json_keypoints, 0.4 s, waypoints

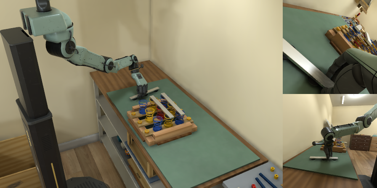R 667 166 34, -12 0 -99, 4 -100 0, 25, tips 20 33 149, 27 78 150, 5 77 151, -17 76 145. Camera -312 -1288 1112, 48 71 -52, 83 -56 -1
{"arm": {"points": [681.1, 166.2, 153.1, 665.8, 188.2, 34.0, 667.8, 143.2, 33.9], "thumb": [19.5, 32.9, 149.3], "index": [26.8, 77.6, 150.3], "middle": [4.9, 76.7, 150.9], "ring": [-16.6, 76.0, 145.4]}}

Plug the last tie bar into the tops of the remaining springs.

{"arm": {"points": [681.4, 165.5, 152.3, 666.5, 178.7, 33.2, 667.5, 151.4, 33.2], "thumb": [22.6, 64.2, 137.8], "index": [26.8, 59.5, 143.9], "middle": [5.9, 68.5, 146.2], "ring": [-15.8, 68.8, 143.9]}}
